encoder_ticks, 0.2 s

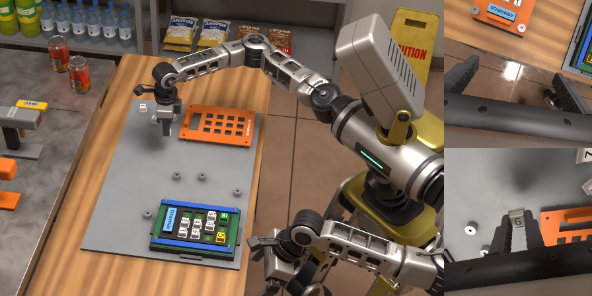R joints 61 92 -61 84 -90 89 32, 345 -581 100, 0 -1 -100, -64 -77 0, 19. L joints 108 30 -94 88 -83 72 -160, 540 65 234, 33 -27 -90, -64 -77 0, 110. Torso joints 413. Base. Camera 1147 654 1472, -45 -55 -70, -79 61 3
2740,3090,1350,2999,1029,3066,2413,19,3277,2392,981,3054,1103,2863,226,110,413,0,0,2048

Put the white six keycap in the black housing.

2741,3053,1369,3101,1015,3089,2559,0,3277,2392,981,3054,1103,2863,226,110,413,0,0,2048
